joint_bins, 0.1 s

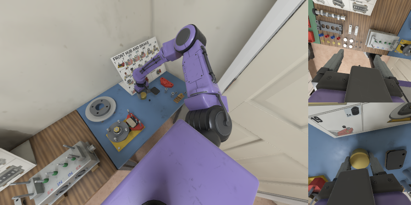R joints 121 40 19 94 -46 -50 38, 507 -344 23, 0 1 -100, 0 -100 -1, 56. L joints 167 -7 -37 99 40 -89 -13, 420 429 379, 0 0 -100, 0 -100 0, 94. Torso joints 756. Base. Head -46 56. Camera 99 -51 659, 39 -40 -83, -72 -70 0

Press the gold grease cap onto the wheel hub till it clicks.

136 129 126 132 130 124 129 125 128 128 128 128 128 128 128 255 128 128 128 128 128 128
